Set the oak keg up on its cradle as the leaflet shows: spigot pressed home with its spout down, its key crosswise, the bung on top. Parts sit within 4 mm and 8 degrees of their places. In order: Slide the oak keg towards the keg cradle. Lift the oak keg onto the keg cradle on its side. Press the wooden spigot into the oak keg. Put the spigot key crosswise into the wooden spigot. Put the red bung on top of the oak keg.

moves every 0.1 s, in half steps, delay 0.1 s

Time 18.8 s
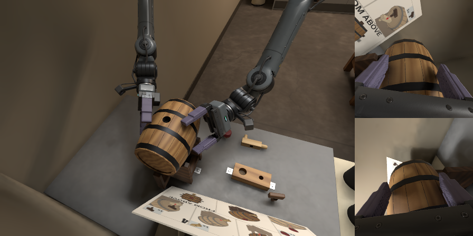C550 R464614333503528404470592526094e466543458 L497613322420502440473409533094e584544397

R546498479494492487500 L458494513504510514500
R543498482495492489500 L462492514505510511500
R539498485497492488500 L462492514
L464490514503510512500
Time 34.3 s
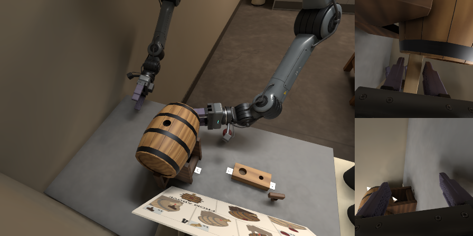C550 R438649395469528409480592535094e485576509 L493633358400500500500400500037e598572394

L527500499
L549500499500500500528
L550500495
L538502486498500499500
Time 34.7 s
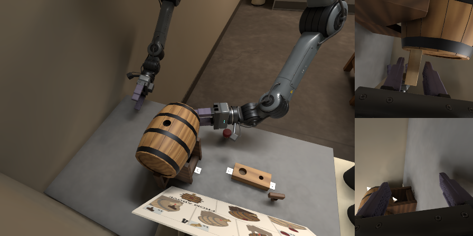C550 R439649395469528409480592535094e485576509 L500633358400501500499400500037e602570395

L543506468493494489500e525488508
L563510450489488476500e541484522
L574516438484484463500e553476529
L577520425479482454500e555474528
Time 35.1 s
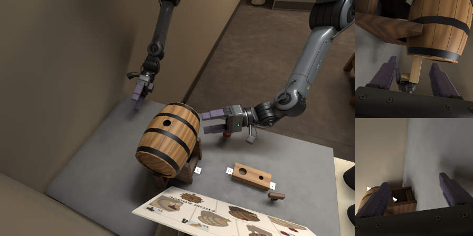C550 R439649395469528409480592535094e485575509 L514635348402518492482402508065e612566398

L577518419478482450500e548474522
L579518418478482450500
L579518418480484449500
L580518420482486449500
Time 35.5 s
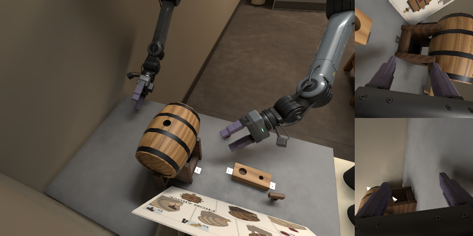C550 R438649395469528409480592535094e485575509 L529639332415547476449416517065e619562401

L579518418483488446500
L580518420485490444500e515484473
L577518425486492440500e508490469
L573520432487492437500
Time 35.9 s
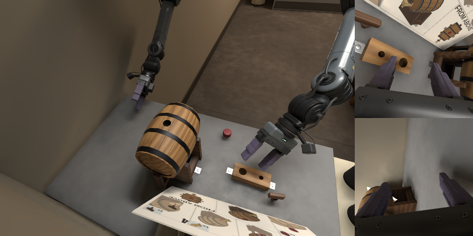C550 R439649395469528409480592535094e485576509 L550643312448576461415452521065e625556394

L563518443489492437500
L552514455492494440500
L533510470494496454500
L521508484496496470500
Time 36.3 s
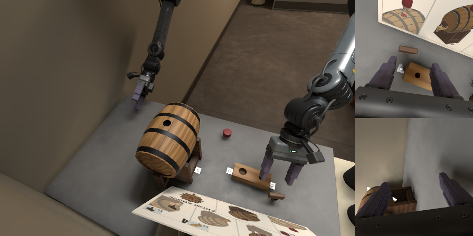C550 R438649395469528409480592535094e485576509 L561646301485587454402493519065e624555385

L509506495500498484500
hold
L500500500
hold
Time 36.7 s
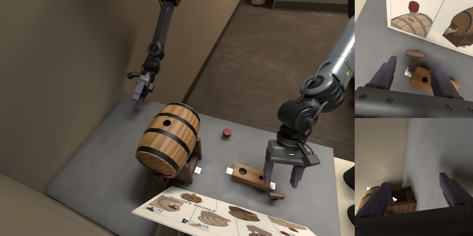C550 R438649395469528409480592535094e485576509 L562647301492588453402500518065e623556383

hold
hold
L495520491500498500500
L493538481
L491542475e465520487
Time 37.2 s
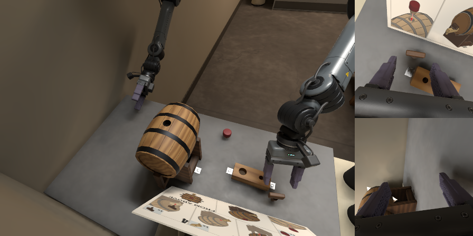C550 R439649395469528409480592535094e485576509 L562649300492588453401500517065e621556382

L496540476498500501460
L498528486501500502460
L498514492500500500460
L499506496500500500460
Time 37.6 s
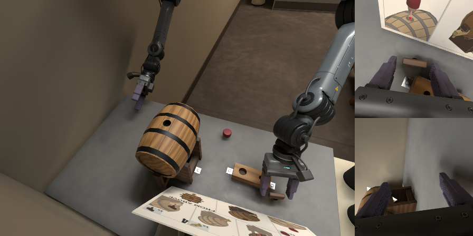C550 R438649395469528409480592535094e485576509 L561657295492588453401500517051e614560379

L500502500500500500460
L500502500500500500490
L500502500500500500490
L500502500500500500490
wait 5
L502480506
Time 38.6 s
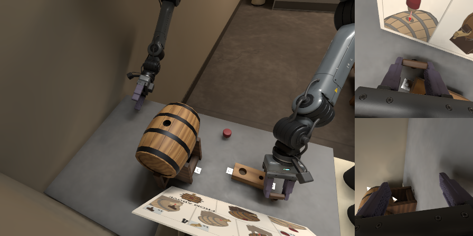C550 R438649395469528409480592535094e485576509 L561658295492588453401500517043e614560379

L502460514
L499462521
L492470531500502500500
L481462551500504500500e527488530
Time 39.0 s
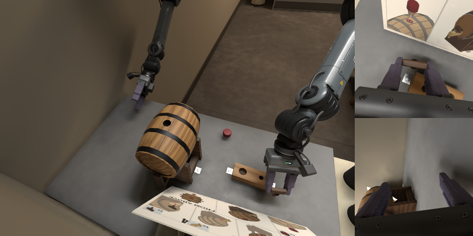C550 R439649395469528409480592535094e485576509 L561652298492588453401500517043e619558381

L473452569500506500500e533486537
L461448579500508500500e532484533
L452448582500508500500e523488525
L441448580500506500500e512494515
